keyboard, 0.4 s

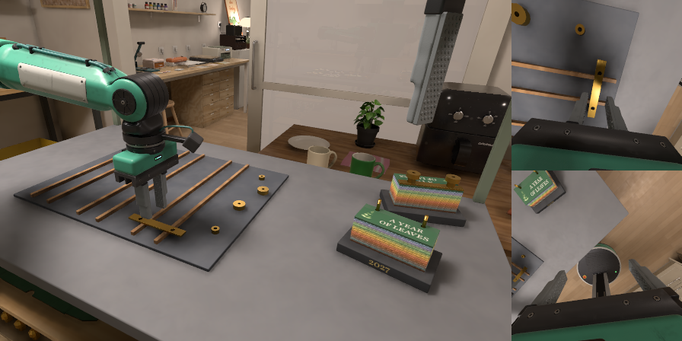R 159 53 179, 0 100 0, 52 0 -86, 110. L -182 325 505, 0 100 0, -42 0 -91, 31. Base. Camera 387, 2 43 90, 100 -4 0

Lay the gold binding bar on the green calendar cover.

L> d1 f14 w1
